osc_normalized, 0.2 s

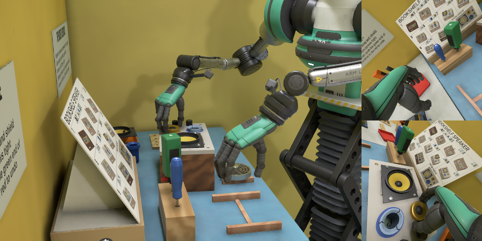R 411 -324 149, 0 1 -100, 95 30 1, 59, tips 15 9 125, 23 84 126, 6 84 125, -10 40 66, -21 39 59. L 541 186 204, 0 0 -100, -90 44 0, 56, tips 15 -11 124, 21 -82 125, 4 -82 125, -13 -83 122, -28 -84 109. Base. Camera 1107 858 593, -50 -81 -30, -85 53 -2

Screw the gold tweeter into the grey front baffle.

[0.000, 0.000, 0.000, 0.000, 0.000, 0.000, -0.03, 0.000, 0.048, 0.000, 0.000, -0.031, 0.000, 0.000, -0.034, 0.001, 0.000, 0.000, 0.000, 0.000, 0.000, 0.000, 0.000, 0.000, 0.000, 0.000, 0.000, 0.000, -0.16, 0.000, 0.000, 0.000, 0.000, 0.000, 0.000, 0.000, 0.000, 0.000, 0.000, 0.000, 0.000, 0.000, 0.000, 0.000, 0.000, 0.000, 0.000]
